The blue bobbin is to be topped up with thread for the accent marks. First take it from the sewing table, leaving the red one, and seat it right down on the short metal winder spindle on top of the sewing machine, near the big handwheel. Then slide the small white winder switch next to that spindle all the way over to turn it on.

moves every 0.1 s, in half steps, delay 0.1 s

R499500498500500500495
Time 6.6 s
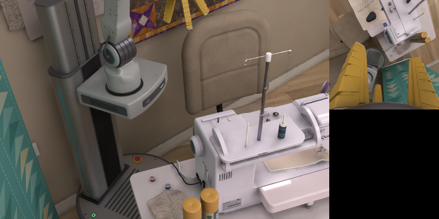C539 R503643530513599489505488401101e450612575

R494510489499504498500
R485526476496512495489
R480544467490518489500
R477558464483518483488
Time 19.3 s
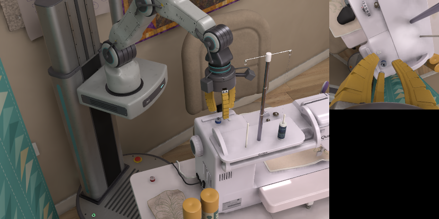C539 R527701494509599490513489401039e477630546

R531498498481516475500
R531496498482516474504
R529496498484514474500
R529496498484514474500
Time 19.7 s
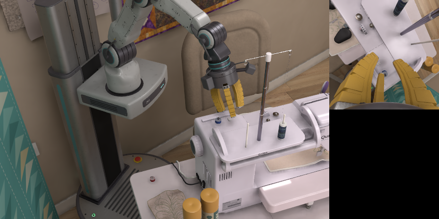C539 R534700493525594475497475403044e473625552

R529496498486514471500
R529496498486514471505
R529496498488512472500
R527500499491510474500
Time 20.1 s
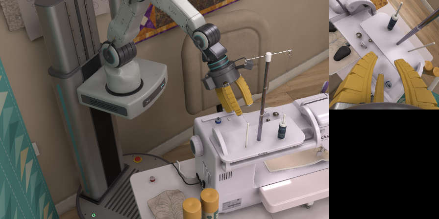C539 R540699493541583463481468407050e471622556

R521512499492508477500
R512524498494506483500
R504528499
R499524498499502498500
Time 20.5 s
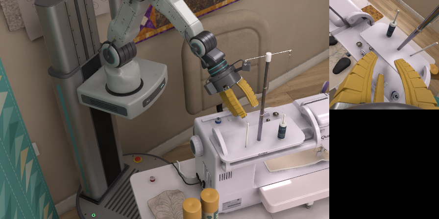C539 R544703493550575456471466410050e471622557

R495514498
R490506497500502500500
R488500496
R483500495500504500500
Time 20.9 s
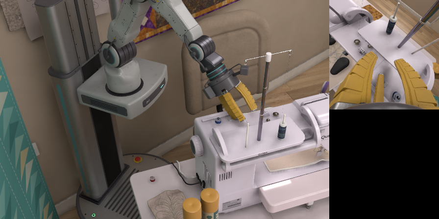C539 R543705492550574455470466411050e472622556

R481500494
R480500492500504500500
R483500493
R488500496
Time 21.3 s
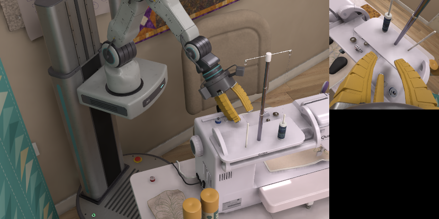C539 R539705491549574454467466412050e470622556

R492500496
R494500496501500502500
R495500498
hold
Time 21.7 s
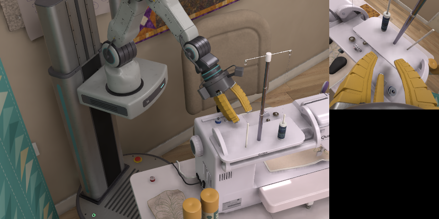C539 R539705491549574454467466412050e470621556

R496496499
R501480502
R505460507500496500504
R498436513
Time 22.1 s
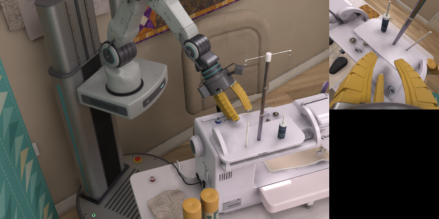C539 R539703491549574454467467412050e469621557

R485420518500498500530
R473414525
R465416527500500500540
R466426525
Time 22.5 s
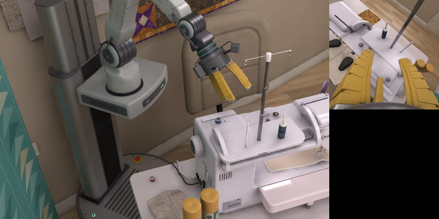C539 R535685496549574454468466411073e461616565

R473442520
R485468512
hold
hold
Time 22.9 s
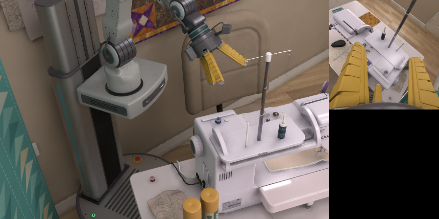C539 R530675500549574454468466412100e454613572

hold
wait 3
R501502496
hold
hold
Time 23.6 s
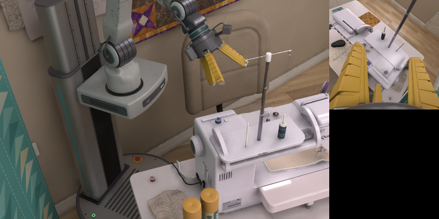C539 R530675500549574454468466412100e454613572

hold
hold
hold
hold
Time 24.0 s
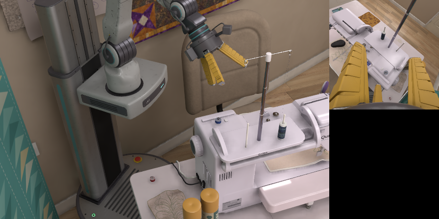C539 R530675500549574454468466412100e454613572

hold
hold
hold
hold
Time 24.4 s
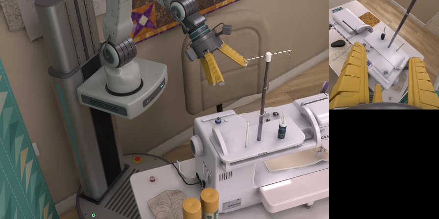C539 R530675500549574454468466412100e454613572

done
